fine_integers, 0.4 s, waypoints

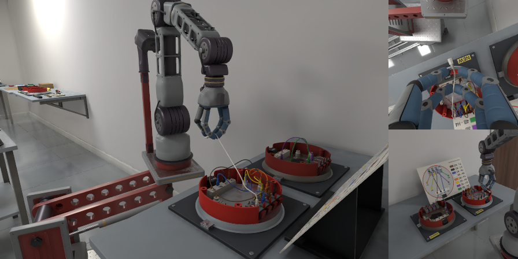R 354 -331 181, -1 5 -100, 100 3 -1, 17, tips 18 -16 146, 18 17 147, -18 6 144, -18 -6 144. Base. Camera 23 -1037 414, 34 90 -27, 93 -36 -2
35384,-33139,18092,-21521,-22275,-504,1702,1847,-1615,14646,1842,1687,14679,-1842,579,14437,-1842,-567,14432,0,0,0

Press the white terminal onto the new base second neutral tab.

35455,-32478,18321,-20660,-21530,1522,1668,1847,-1608,14647,1842,1653,14668,-1842,245,14291,-1842,-239,14290,-12,-2,-3
